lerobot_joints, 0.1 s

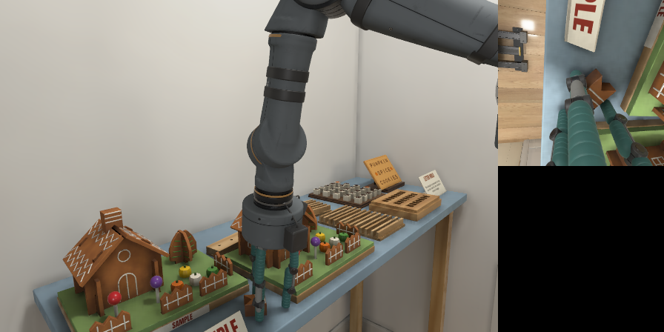R joints -39 23 51 117 130 -7 109, 537 180 21, 15 -5 -99, 63 78 6, 53. Torso joints 856. Base. Camera 146 572 381, 72 -66 -19, -68 -73 -4
{"j1.pos": -39.3, "j2.pos": 22.6, "j3.pos": 51.5, "j4.pos": 117.4, "j5.pos": 130.2, "j6.pos": -7.3, "j7.pos": 108.8, "grip.pos": 42, "t1.pos": 855.7, "forward.pos": 0.0, "left.pos": 0.0, "turn_left.pos": 0.0}

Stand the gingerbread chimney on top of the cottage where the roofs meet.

{"j1.pos": -39.2, "j2.pos": 22.5, "j3.pos": 51.5, "j4.pos": 117.3, "j5.pos": 130.3, "j6.pos": -7.3, "j7.pos": 108.7, "grip.pos": 27, "t1.pos": 855.7, "forward.pos": 0.2, "left.pos": 0.1, "turn_left.pos": 0.0}
